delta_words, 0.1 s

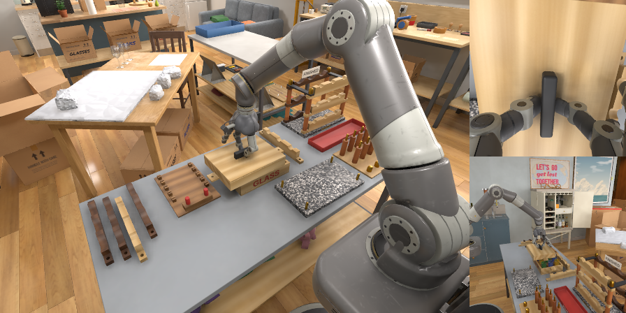R 19 608 816, -3 100 3, -55 -4 83, 11, tips 0 -18 175, 30 101 174, 0 16 177, -30 95 176. Base. Camera 784, -2 62 79, 100 3 0

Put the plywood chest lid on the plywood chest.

R right 26 up 1 away 50 tipaway 0 close 11t500528486i500499500m500458474 B500500500
